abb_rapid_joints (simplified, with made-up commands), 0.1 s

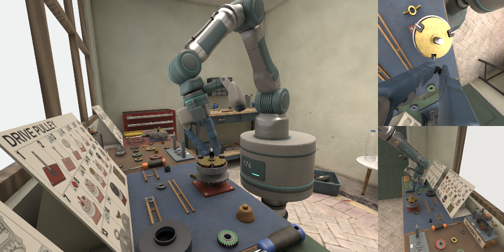R joints -15 29 101 17 61 -44, 503 189 141, -24 20 -95, -71 63 31, 14. Torso joints 181. Base. Camera 789 606 300, -44 -88 -16, -89 46 -5
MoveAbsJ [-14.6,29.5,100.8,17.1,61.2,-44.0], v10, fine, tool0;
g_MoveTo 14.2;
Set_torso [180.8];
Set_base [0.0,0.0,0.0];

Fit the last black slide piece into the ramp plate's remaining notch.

MoveAbsJ [-15.1,31.5,99.4,15.3,62.3,-50.2], v100, fine, tool0;
g_MoveTo 8.5;
Set_base [0.1,-0.1,0.0];
